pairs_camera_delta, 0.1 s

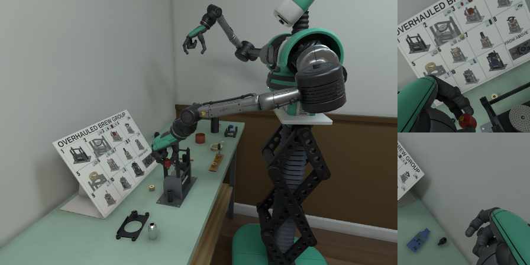R -21 -410 1244, 2 94 34, -100 4 -4, 41, tips 15 8 117, 15 85 118, 6 43 74, -10 40 66, -21 39 59. L -106 96 829, 4 85 52, 97 9 -23, 13, tips 15 -34 124, 24 -60 125, 6 -62 125, -10 -43 56, -22 -42 51. Base. Camera 551, -2 -94 -35

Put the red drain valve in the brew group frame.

R: position x=+0 y=+0 z=+0 rotation rx=+0.1 ry=+0.0 rz=-0.1 grip=+1 thumb thumb_x=-1 thumb_y=+1 thumb_z=-1 middle middle_x=+0 middle_y=+0 middle_z=+0 ring ring_x=+0 ring_y=+0 ring_z=+0 little little_x=+0 little_y=+1 little_z=-1 | L: position x=-1 y=+49 z=+14 rotation rx=-0.6 ry=-1.7 rz=-0.3 grip=-12 thumb thumb_x=+2 thumb_y=-23 thumb_z=-9 index index_x=-2 index_y=+13 index_z=-5 middle middle_x=+0 middle_y=+10 middle_z=-4 ring ring_x=+0 ring_y=+0 ring_z=+0 little little_x=+0 little_y=+0 little_z=+0
